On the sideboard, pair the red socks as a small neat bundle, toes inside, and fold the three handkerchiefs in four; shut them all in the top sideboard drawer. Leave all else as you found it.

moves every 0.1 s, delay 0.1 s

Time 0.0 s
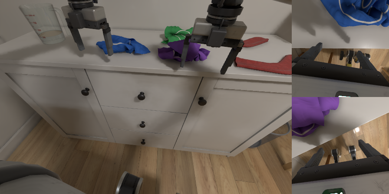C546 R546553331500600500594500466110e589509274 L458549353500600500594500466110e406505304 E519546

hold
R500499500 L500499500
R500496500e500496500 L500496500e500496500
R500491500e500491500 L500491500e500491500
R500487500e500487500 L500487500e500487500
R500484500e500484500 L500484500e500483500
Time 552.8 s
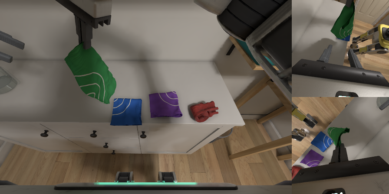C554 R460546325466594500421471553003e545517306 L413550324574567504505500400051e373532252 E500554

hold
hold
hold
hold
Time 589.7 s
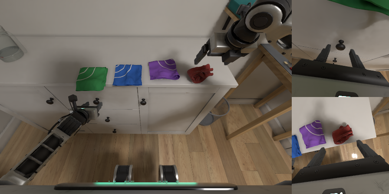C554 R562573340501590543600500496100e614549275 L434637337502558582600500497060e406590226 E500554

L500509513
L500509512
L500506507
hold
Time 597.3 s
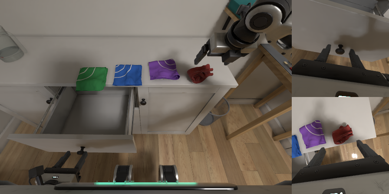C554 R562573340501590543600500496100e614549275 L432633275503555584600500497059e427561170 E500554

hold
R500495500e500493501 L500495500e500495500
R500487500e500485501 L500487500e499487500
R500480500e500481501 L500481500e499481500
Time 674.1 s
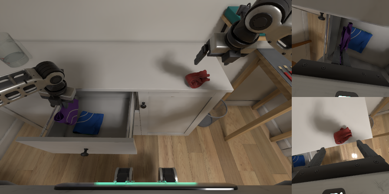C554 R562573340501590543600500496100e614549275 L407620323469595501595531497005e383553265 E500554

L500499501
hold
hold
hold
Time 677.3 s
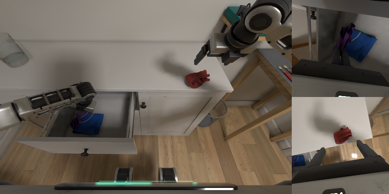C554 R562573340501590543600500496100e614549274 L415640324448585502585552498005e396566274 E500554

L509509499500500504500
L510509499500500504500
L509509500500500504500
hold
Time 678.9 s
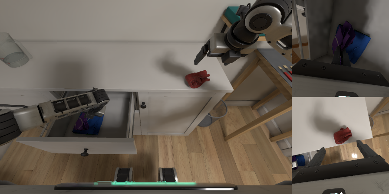C554 R562573340501590543600500496100e614549274 L422648323441581502581559498005e406573278 E500554

L506509500500500502500
L506508499500500502500
L506508499
L506508499500500501500
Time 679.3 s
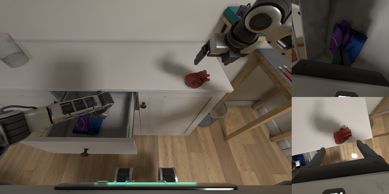C554 R562573340501590543600500496100e614549274 L425652323439579502579561498005e410575279 E500554

L505509499500500501500
L504509500
L503508500500500501500
L504508500
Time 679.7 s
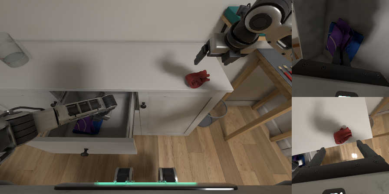C554 R562573340501590543600500496100e614549274 L427656323438579502579562498005e414577279 E500554

L504508500500501501500
L502505500
L501501500500500501500
hold
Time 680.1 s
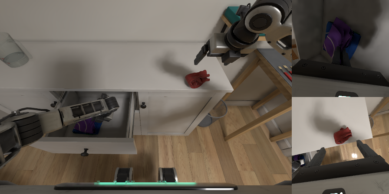C554 R562573340501590543600500496100e614549274 L428658323437578502578563497005e416579279 E500554

L500500500
hold
hold
L501499500500500500510
L501499500500500499506
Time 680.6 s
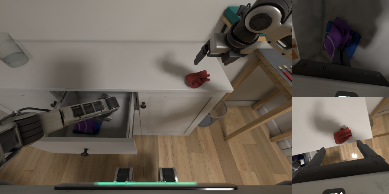C554 R562573340501590543600500496100e614549274 L428658323437578502578563497005e417579279 E500554

L501499500
L501499500500500499506
L502499500
L502498500500500499503
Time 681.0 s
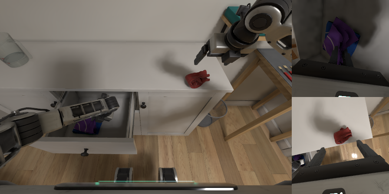C554 R562573340501590543600500496100e614549274 L428658323438579502579562498017e416579279 E500554

L504496500
L506494500500500499500
L507494500500500498500
L507494500
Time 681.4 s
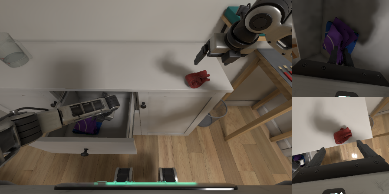C554 R562573340501590543600500496100e614549274 L431656323440580502580561497018e416579279 E500554

L506494500500500499500
L507493500500500498503
L507491500500500497500
L507489499500500497500e494494503
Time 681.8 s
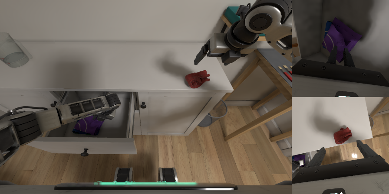C554 R562573340501590543600500496100e614549274 L433653323442581502581558497021e415578280 E500554

L507488499500500497500
L507488499500500496500
L508487500500500496500
L507485500500500496505
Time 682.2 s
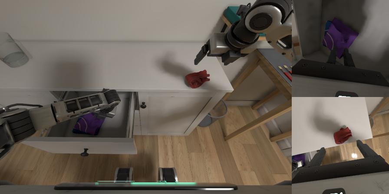C554 R562573340501590543600500496100e614549275 L436648322446584502584554497021e413576280 E500554

L504479499500500494500
L499472498499500492505
L497467497499499491500
L497467498500499490504
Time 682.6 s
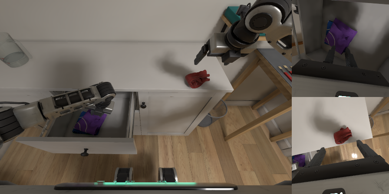C554 R562573340501590543600500497100e614549275 L438637322455589501589545497031e407572279 E500554

L497467498500500490500
L497467498499500491505
L498467498499500491500
L498469498500500492500
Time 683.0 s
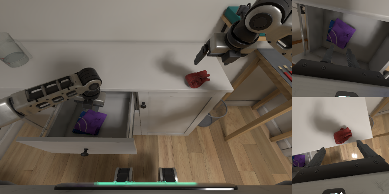C554 R562573340501590543600500497100e614549275 L436623321468595501595532497040e398566276 E500554

L498481498500500495500
L499494499
L500500500
hold
R500501501499499500500 L500499500501501500496
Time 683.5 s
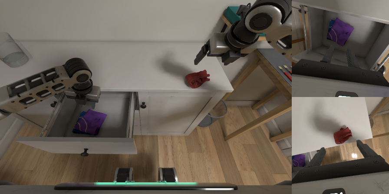C554 R562573340501591543600500496100e614549274 L436616320474597501597526497040e394563274 E500554

R499510505496497499500 L500496497505504497500
R499519509493495499500 L499492494510507495496e480488482
R498523511492494499500 L499490492513508494500
R499524511491494500503 L500490491513509493497
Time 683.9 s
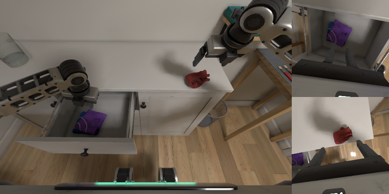C554 R562577342500593537600499501100e613550276 L436614319478597510597523494032e390560271 E500554

R499524512491493500500 L500490492513509493500
R499524512492493499500 L500489492513509493496
R498523512492494499500 L500489492514509493500
R499522510492495499500 L500490492513509493497
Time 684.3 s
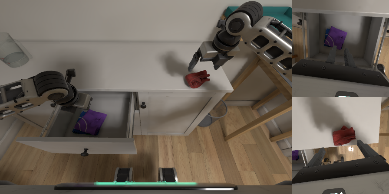C554 R562587347498597525599500511103e608553280 L436610315491595531598515484025e380553259 E500554

R499518507494496499500 L500494492511509493500
R500514503497498500497 L501499492510508494500
R500511502498500500500 L501501491510508494500
R500510501 L501501491510508493495
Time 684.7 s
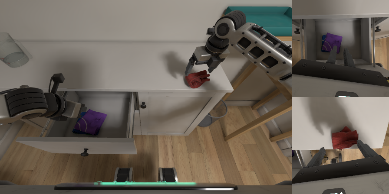C554 R561595351497599516599500516100e604554284 L436607312505588547596509474022e374544248 E500554

R499510502499499499500 L500501491509509493500
R499511502498499499500 L501501491509509493500
R499511501 L501501491510508493500
R500510501498500500500 L501501491510508493495
